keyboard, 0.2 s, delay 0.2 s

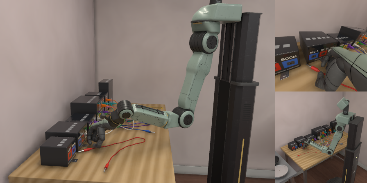R -219 507 1080, -32 91 -25, -61 0 79, 9, tips 22 36 128, 23 76 130, 8 52 89, -13 48 80. Base. Camera 525, 0 20 98, 100 -1 0

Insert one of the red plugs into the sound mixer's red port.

> a6 f9 s3 e3 x1
